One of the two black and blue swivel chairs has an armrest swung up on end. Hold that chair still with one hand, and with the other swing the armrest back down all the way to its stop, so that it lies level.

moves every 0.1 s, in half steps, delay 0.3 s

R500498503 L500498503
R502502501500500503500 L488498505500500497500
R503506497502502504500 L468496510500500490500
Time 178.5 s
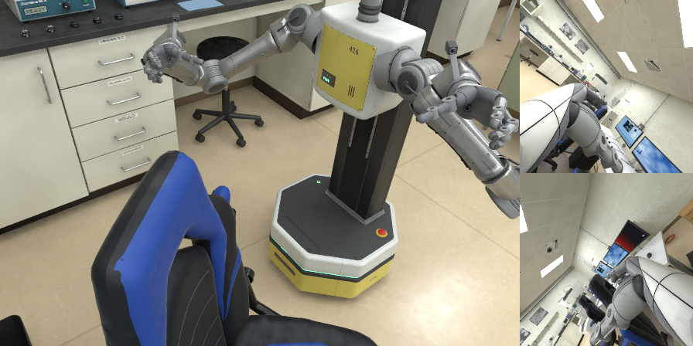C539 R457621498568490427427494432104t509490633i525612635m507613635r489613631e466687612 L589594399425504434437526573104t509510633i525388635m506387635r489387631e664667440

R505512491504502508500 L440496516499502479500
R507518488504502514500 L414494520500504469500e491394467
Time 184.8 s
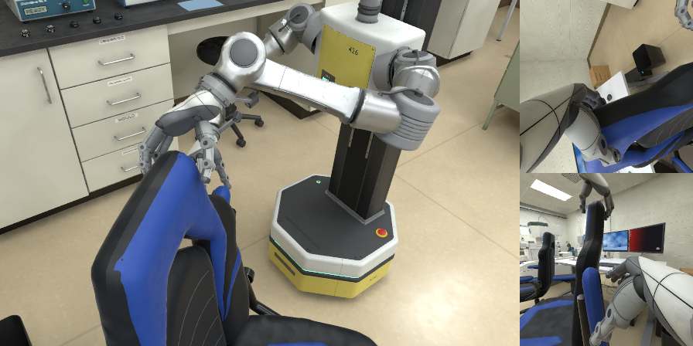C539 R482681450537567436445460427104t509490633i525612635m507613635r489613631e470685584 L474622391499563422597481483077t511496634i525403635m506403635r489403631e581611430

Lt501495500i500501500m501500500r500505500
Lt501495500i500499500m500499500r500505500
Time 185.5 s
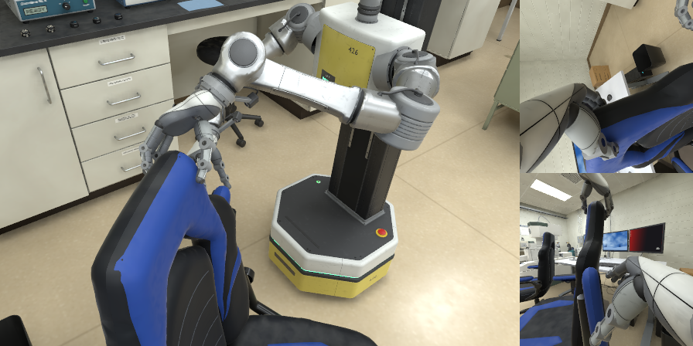C539 R482681450537567436445460427104t509490633i525612635m507613635r489613631e470685584 L474622391499563422597481483064t513486634i525406635m506406635r489410631e580611430

Lt503465492i499520498m500512498r500506500
Lt503465491i499521498m500513498
Lt503465491m500514498
Lt503465491m500510499r500506499
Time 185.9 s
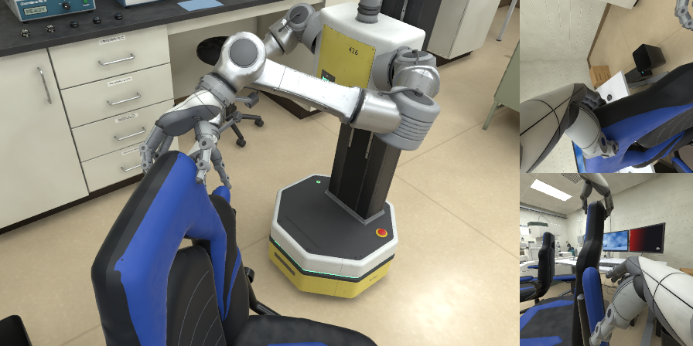C539 R482681450537567436445460427104t509490633i525612635m507613635r489613631e470685584 L474622391499563422597481483059t513483634i525408636m507408635r488410631e581611430

Lt503465491
Lt503465490i499521497
Lt503465490
Lt503465490
L499498504t503465491
Lt503465491
Lt503465491
Lt503464491
Lt503464491
R510496500499498502500 Lt502464491
R524496499499496504500 Lt502464491
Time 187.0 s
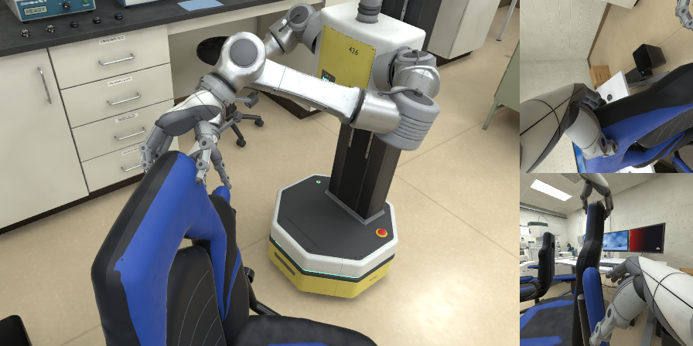C539 R482681450537567436445460427104t509490633i525612635m507613635r489613631e470685584 L474622391499563422597481483058t513484634i525409635m507409635r488411631e580611430

R546494494499494507500 Lt502464491
R566490489497490510500 Lt502464491i499520498
R587488486496484515500 Lt502464491
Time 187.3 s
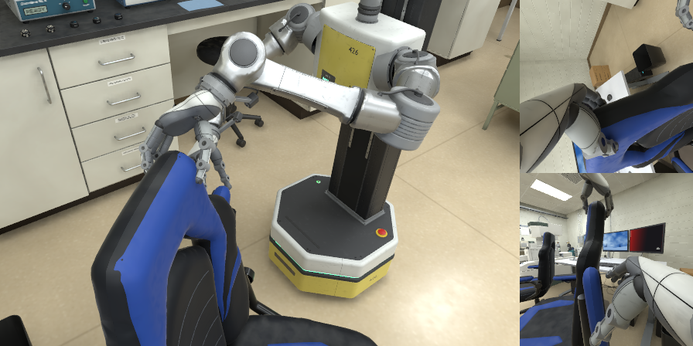C539 R483681450537567436446460426104t509490633i525612635m507613635r489613631e470685583 L474622391499563422597481483058t513484634i525409635m507409635r488411631e580611430

R602492480496478520500 Lt503464491
R609500478498476522500i504497501e516494459 Lt503464491
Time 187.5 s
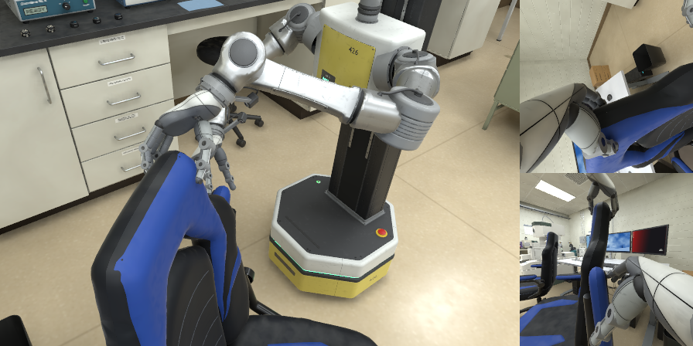C539 R487681449537568436448458426104t509490633i523614634m507613635r489613631e471685582 L474622391499563422597481483058t513484634i525409635m507410635r488411631e580611430

R610508479498474522500i504496502e520496457 Lt503464491
R607520480498474522500i504494502 Lt503464491
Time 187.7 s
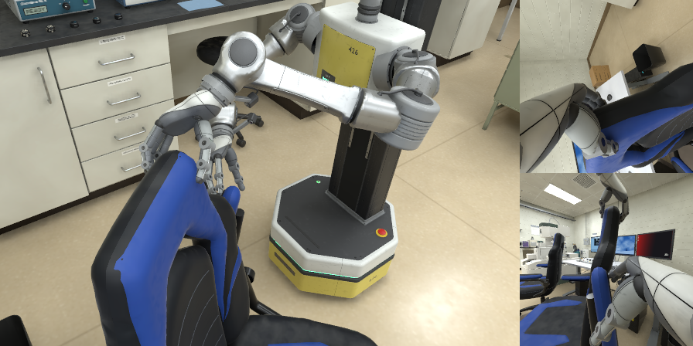C539 R495680448536568437453454424104t509490633i522615634m507613635r489613631e472686580 L474622391499563422597481483058t513484634i525409635m507410635r488411631e580611430

R606528478497474523500 Lt503463491
R603536479497474523500i502493502 Lt503463491
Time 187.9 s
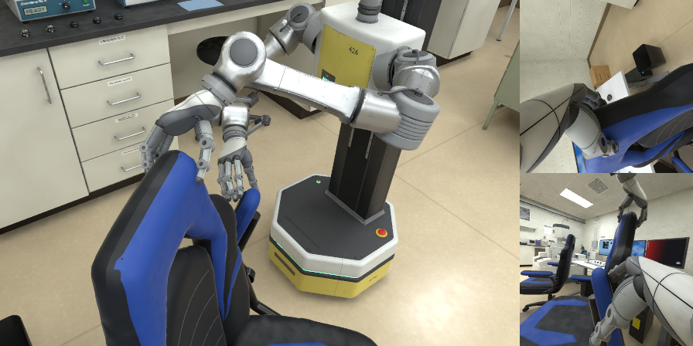C539 R506680446536570438463450422104t509490633i523616634m507613635r489613631e474685576 L474622391499563422597481483058t513484634i525409635m507410635r489411631e580611430

R599544481498476522500i502494502e510476456 Lt503464491
R593552481498476522500e498452452 Lt503464491
